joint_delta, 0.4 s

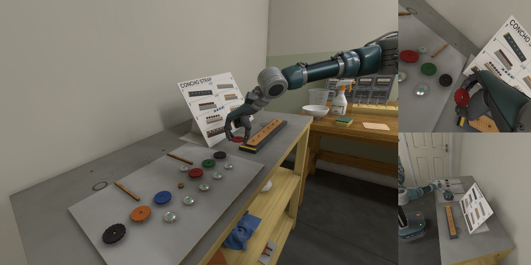R joints 41 92 -51 118 60 -53 50, 471 -395 74, 1 1 -100, 98 -21 0, 40, tips 15 17 124, 24 72 126, 6 72 125, -10 43 55, -22 42 51. Torso joints 653. Base. Camera 283 194 352, 47 -80 -37, -88 -47 -9

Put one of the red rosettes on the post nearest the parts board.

R502595420431609646372485t501513498i499493499m500495499r500500500l500500500
